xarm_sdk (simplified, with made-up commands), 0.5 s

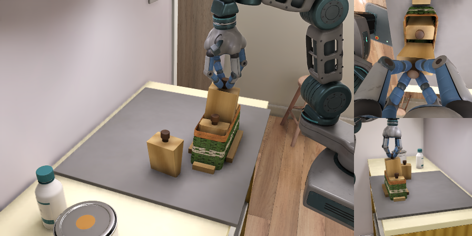R 432 198 236, -4 -13 -99, 90 -43 2, 17, tips 0 -17 157, 19 0 157, 0 19 157, -18 0 157. Camera -22 950 617, 56 -66 -50, -76 -65 1
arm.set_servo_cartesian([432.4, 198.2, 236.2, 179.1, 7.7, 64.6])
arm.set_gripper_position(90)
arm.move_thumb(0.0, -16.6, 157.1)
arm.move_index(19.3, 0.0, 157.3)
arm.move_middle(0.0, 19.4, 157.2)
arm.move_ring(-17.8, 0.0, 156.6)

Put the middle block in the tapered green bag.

arm.set_servo_cartesian([440.3, 201.5, 226.7, 181.3, 9.8, 64.9])
arm.set_gripper_position(11)
arm.move_thumb(1.0, 2.4, 147.1)
arm.move_index(-11.7, -1.0, 137.3)
arm.move_middle(2.0, -11.6, 137.2)
arm.move_ring(9.2, -1.0, 139.6)
